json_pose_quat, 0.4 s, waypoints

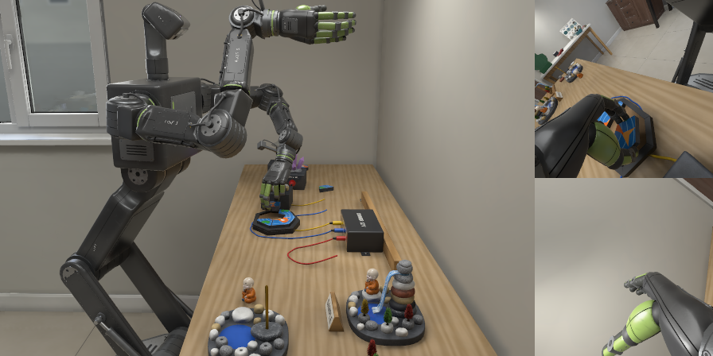R 558 -93 631, 72 67 15, 69 -69 -23, 96, tips 15 -12 123, 21 106 124, 4 106 125, -13 107 122, -28 104 102. L 325 145 55, -1 -2 -100, 21 98 -2, 46, tips 15 -15 124, 24 -75 125, 6 -77 125, -10 -42 58, -22 -41 52. Base. Camera 753 -1347 579, -27 92 -27, 96 28 -1
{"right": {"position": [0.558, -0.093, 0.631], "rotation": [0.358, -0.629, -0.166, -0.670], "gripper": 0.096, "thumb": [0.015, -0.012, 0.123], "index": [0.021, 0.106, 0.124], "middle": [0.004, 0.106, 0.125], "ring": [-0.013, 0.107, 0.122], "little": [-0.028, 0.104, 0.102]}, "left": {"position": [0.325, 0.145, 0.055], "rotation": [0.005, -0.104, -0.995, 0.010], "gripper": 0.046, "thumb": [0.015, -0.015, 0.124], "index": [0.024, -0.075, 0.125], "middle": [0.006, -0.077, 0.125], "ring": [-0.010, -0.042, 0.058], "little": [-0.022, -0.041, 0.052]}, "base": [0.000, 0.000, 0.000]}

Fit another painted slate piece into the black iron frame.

{"left": {"position": [0.322, 0.144, 0.053], "gripper": 0.031, "thumb": [0.016, -0.023, 0.124], "index": [0.023, -0.073, 0.125], "middle": [0.006, -0.073, 0.124], "ring": [-0.010, -0.041, 0.058], "little": [-0.021, -0.040, 0.053]}}
